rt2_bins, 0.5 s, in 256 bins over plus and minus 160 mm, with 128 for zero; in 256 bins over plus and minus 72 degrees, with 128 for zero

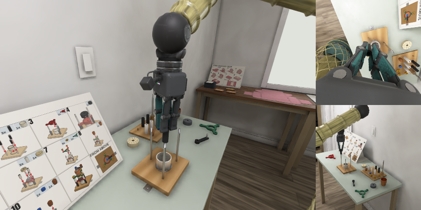R 743 -124 229, 0 0 -100, 46 -89 0, 14. Base. Camera 769 244 423, 0 -94 -35, -100 -1 3

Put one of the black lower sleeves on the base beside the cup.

0 128 127 118 128 128 128 236 128 128 128
